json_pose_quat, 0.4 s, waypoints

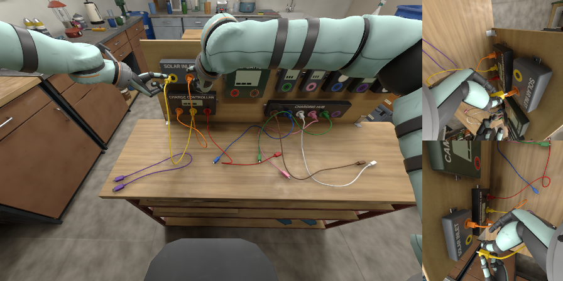R 572 63 298, 72 67 -17, -1 -23 -97, 13, tips 13 22 105, 13 57 105, 5 36 63. L 590 149 279, 58 -81 1, -2 0 100, 0, tips 13 -29 104, 14 -47 105, 5 -37 53. Base. Head 0 42. Camera 141 1 504, 65 0 -76, 0 -100 0
{"right": {"position": [0.572, 0.063, 0.298], "rotation": [0.568, -0.723, 0.246, -0.306], "gripper": 0.013, "thumb": [0.013, 0.022, 0.105], "index": [0.013, 0.057, 0.105], "middle": [0.005, 0.036, 0.063]}, "left": {"position": [0.590, 0.149, 0.279], "rotation": [0.674, 0.672, 0.210, 0.222], "gripper": 0.000, "thumb": [0.013, -0.029, 0.104], "index": [0.014, -0.047, 0.105], "middle": [0.005, -0.037, 0.053]}, "base": [0.000, 0.000, 0.000], "head": [0.001, 0.741]}

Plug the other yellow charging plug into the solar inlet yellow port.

{"right": {"position": [0.584, 0.105, 0.293], "rotation": [0.591, -0.706, 0.254, -0.297], "gripper": 0.012, "index": [0.013, 0.057, 0.106], "middle": [0.005, 0.037, 0.062]}, "left": {"position": [0.619, 0.153, 0.249], "rotation": [0.672, 0.673, 0.215, 0.224], "thumb": [0.016, -0.055, 0.093], "index": [0.019, -0.021, 0.091], "middle": [0.005, -0.037, 0.054]}}
